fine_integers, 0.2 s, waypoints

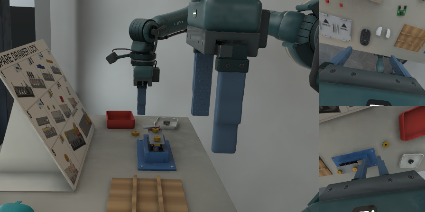R 492 -273 99, 0 0 -100, 0 -100 0, 29. L 438 343 253, 0 0 -100, 0 -100 0, 110. Base. Camera 521 709 360, -8 -97 -25, -100 7 5
49220,-27267,9879,31410,67,-27,2872,43754,34255,25252,-31411,0,4,11000,0,0,0

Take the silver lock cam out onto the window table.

48483,-23826,9379,31409,-70,-25,2872,43767,34235,25295,-31415,0,-2,11000,-55,-21,-4
